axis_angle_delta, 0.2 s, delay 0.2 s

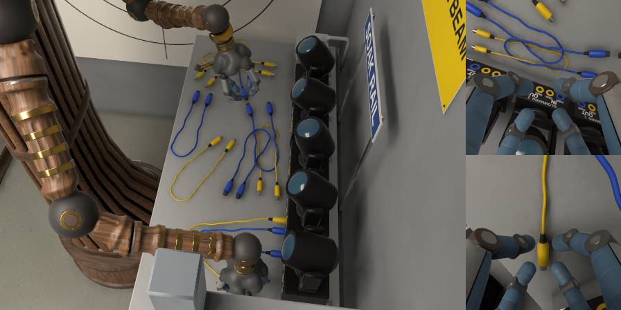R 632 -511 52, 1 -1 -100, 96 26 1, 37, tips 0 -28 179, 29 0 179, 1 28 178, -28 0 179. L 563 96 255, 34 -10 -94, -83 44 -35, 43, tips 0 32 179, 31 0 178, 0 -31 178, -31 0 179. Base. Camera 632 -955 1391, -5 57 -82, 99 12 2

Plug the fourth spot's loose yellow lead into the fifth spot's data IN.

right position: -0.1 0.0 -3.4; rotation: 0.55 0.83 0.07 1.0; gripper: 3.0; thumb: 0.0 0.5 0.0; index: -0.5 0.0 0.0; middle: -0.1 -0.4 0.0; ring: 0.5 0.0 0.0
left position: 0.0 0.0 0.0; rotation: -1.00 0.09 -0.05 0.1; gripper: 4.3; thumb: 0.0 0.0 0.0; index: 0.0 0.0 0.0; middle: 0.0 0.0 0.0; ring: -0.1 0.0 0.0
base: 0.0 0.0 0.0
